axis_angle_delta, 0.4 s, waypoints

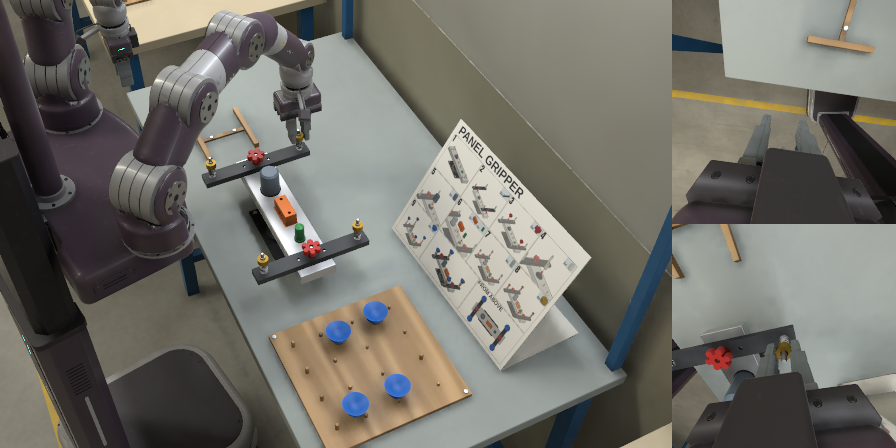R 505 44 123, 0 0 -100, 98 -21 0, 21. L 261 409 166, 0 0 -100, -21 -98 0, 37. Base. Camera -271 -1192 1448, 39 54 -74, 82 -58 0

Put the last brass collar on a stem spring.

right position: 0.0 0.0 -0.1; rotation: 0.07 -0.77 -0.64 0.3; gripper: 3.3
left position: 0.0 -0.1 0.0; rotation: 0.40 0.40 -0.82 0.5
base: 0.0 0.0 0.1
